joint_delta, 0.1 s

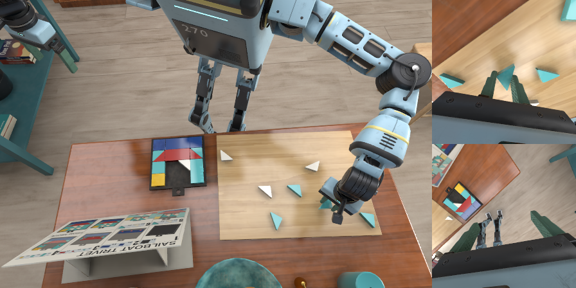R joints 137 54 -88 101 109 -107 51, 461 -293 408, 0 0 -100, 0 -100 0, 110. L joints 74 80 -72 88 84 -70 -10, 415 565 62, 0 0 -100, -31 -95 -1, 30. Torso joints 439. Camera 748 328 918, -40 -20 -89, -41 91 -2

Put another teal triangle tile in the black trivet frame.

L513489513570472462531495
